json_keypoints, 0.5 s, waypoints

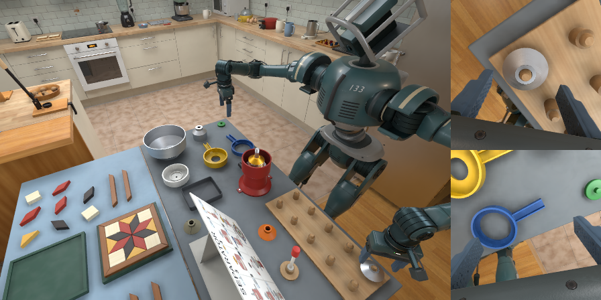R 400 -402 212, 1 0 -100, -20 -98 0, 110. L 344 439 79, 1 -1 -100, 71 -71 1, 77. Base. Camera 863 500 779, -35 -69 -64, -88 48 -4
{"right": {"points": [399.4, -401.7, 331.8, 412.9, -338.3, 211.7, 387.4, -465.8, 211.9]}, "left": {"points": [342.2, 440.0, 198.6, 377.8, 404.8, 79.3, 309.4, 473.4, 78.0]}, "base": [0.0, 0.0, 0.000]}

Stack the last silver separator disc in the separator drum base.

{"right": {"points": [399.7, -401.9, 331.7, 413.1, -338.6, 211.6, 387.6, -466.0, 211.9]}, "left": {"points": [342.5, 440.9, 161.4, 378.3, 405.6, 42.1, 309.8, 474.2, 40.7]}, "base": [-0.2, 0.0, 0.000]}
